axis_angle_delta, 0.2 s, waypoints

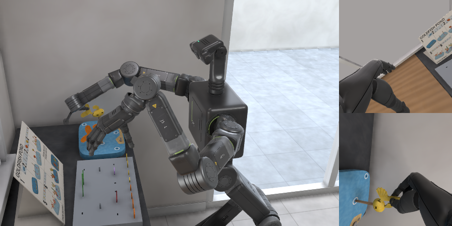R 539 -494 185, -61 -53 -59, 60 -79 9, 0, tips 15 39 124, 17 52 126, 6 45 63, -10 43 56, -22 42 51. L 455 380 482, 0 0 -100, -100 0 0, 96, tips 15 12 123, 21 -106 124, 4 -106 125, -13 -107 122, -28 -104 102. Base. Camera 500 1346 1089, -20 -87 -46, -98 20 3

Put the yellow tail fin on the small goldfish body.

right position: 0.0 -0.2 -0.2; rotation: -0.67 -0.33 -0.67 1.9; thumb: 0.1 1.0 -0.3; index: 0.2 -1.2 -0.5; middle: 0.0 0.0 0.0; ring: 0.0 -0.1 0.0; little: 0.1 -0.1 0.1
left position: 0.0 0.0 0.0; rotation: 0.69 -0.36 0.63 0.2
base: 0.0 0.0 0.0
